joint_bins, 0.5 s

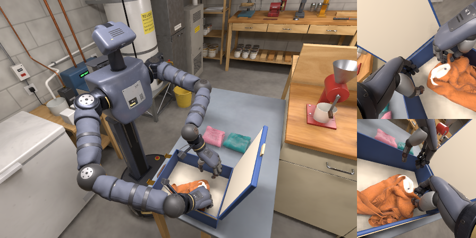R joints 69 38 -77 62 118 -57 -61, 630 -178 75, -3 17 -98, 35 92 15, 3, tips 16 39 123, 21 58 125, 4 57 126, -13 52 122, -28 53 109. L joints 81 5 -92 77 49 -80 84, 601 -67 117, -6 -3 -100, -99 -11 7, 42, tips 15 -18 124, 21 -76 126, 4 -76 125, -12 -76 122, -28 -78 109. Torso joints 693. Base. Camera 833 -498 854, -50 58 -64, 80 59 -9

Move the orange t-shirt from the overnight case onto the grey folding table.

128 128 128 128 128 128 128 0 128 128 128 128 128 128 128 128 128 128 128 128 128 128 128 122 105 127 87 127 128 131 116 128 129 128 128 128 128 128 128 128 128 128 128 128 128 128 128 128 128 128
